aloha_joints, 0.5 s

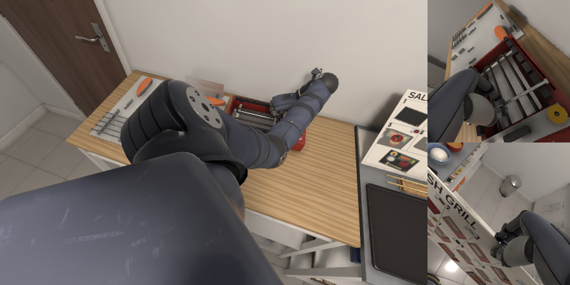R joints -4 124 7 125 93 -68 85, 417 -375 384, -16 14 -98, 73 -65 -21, 0, tips 15 39 125, 20 53 125, 3 50 127, -13 46 122, -27 50 109. L joints 40 8 30 62 -50 -113 104, 482 504 96, 0 0 -100, 82 -57 0, 0, tips 15 -37 124, 16 -54 126, 6 -45 64, -10 -42 58, -22 -41 52. Torso joints 846. Base. Head 73 56. Camera 72 67 695, 17 53 -83, 95 -30 0
[0.694, 0.134, 0.529, 1.079, -0.873, -1.966, 1.811, 0.00, 0.015, -0.037, 0.124, 0.016, -0.054, 0.126, 0.006, -0.045, 0.064, -0.010, -0.042, 0.058, -0.022, -0.041, 0.052, -0.077, 2.167, 0.120, 2.188, 1.627, -1.189, 1.483, 0.00, 0.015, 0.039, 0.125, 0.020, 0.053, 0.125, 0.003, 0.050, 0.127, -0.013, 0.046, 0.122, -0.027, 0.050, 0.109, 0.846, 0.000, 0.000, 0.000, 1.266, 0.978]

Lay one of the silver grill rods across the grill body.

[0.695, 0.131, 0.537, 1.065, -0.877, -1.964, 1.847, 0.00, 0.017, -0.044, 0.122, 0.018, -0.047, 0.123, 0.006, -0.045, 0.064, -0.011, -0.042, 0.057, -0.021, -0.041, 0.052, -0.075, 2.167, 0.121, 2.187, 1.630, -1.191, 1.481, 0.00, 0.014, 0.055, 0.119, 0.020, 0.044, 0.121, 0.004, 0.046, 0.124, -0.012, 0.044, 0.121, -0.027, 0.049, 0.109, 0.846, 0.000, 0.000, 0.000, 1.265, 0.978]
